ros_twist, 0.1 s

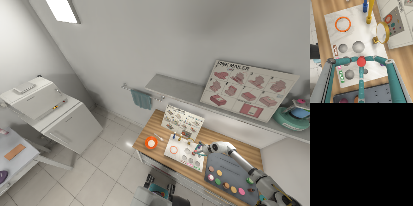R 494 -231 98, 7 31 -95, 67 -72 -19, 24, tips 0 -18 199, 16 10 199, -17 10 199. Base. Camera 54 18 1165, 62 25 -74, 36 -93 -1

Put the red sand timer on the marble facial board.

twist: {linear: {x: -0.004, y: -0.002, z: -0.016}, angular: {x: 0.00, y: 0.00, z: 0.00}}
gripper: {position: 0.010}
thumb: {thumb_x: 0.000, thumb_y: 0.000, thumb_z: 0.000}
index: {index_x: 0.000, index_y: 0.000, index_z: 0.000}
middle: {middle_x: 0.000, middle_y: 0.000, middle_z: 0.000}
cmd_vel: {linear: {x: 0.000, y: 0.000}, angular: {z: 0.00}}
